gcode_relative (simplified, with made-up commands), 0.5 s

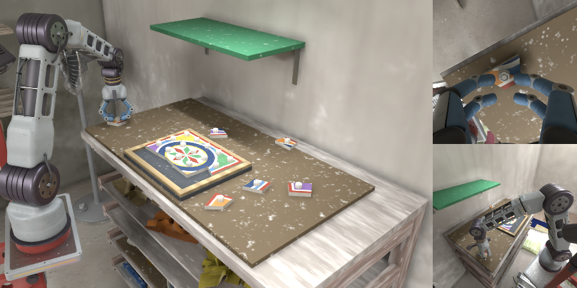R 652 393 41, -1 -1 -100, 99 -17 0, 27, tips 18 -21 130, 18 22 131, -18 22 131, -18 -22 131. Base. Camera 404 -1126 712, 36 81 -47, 91 -41 0

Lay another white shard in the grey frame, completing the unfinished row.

G91 G1 X-0.1 Y-0.1 Z-9.9 A0.0 B0.0 C0.0 S13.8
M100 (thumb) 0.0 3.6 0.1
M100 (index) 0.0 -8.0 0.0
M100 (middle) 0.0 -8.0 0.0
M100 (ring) 0.0 8.0 0.0
